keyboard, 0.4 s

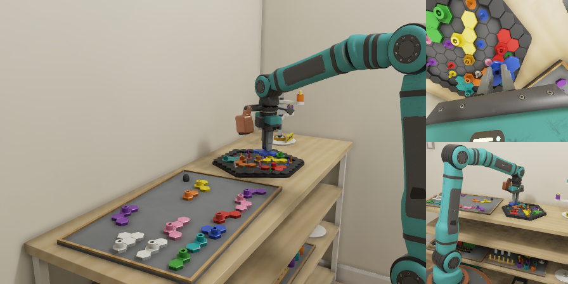R 200 417 1474, 0 100 -1, 41 -1 -91, 18. Camera 511, 0 26 97, 100 0 0

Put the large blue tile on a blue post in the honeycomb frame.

> d21 f14 w36 q1 x18
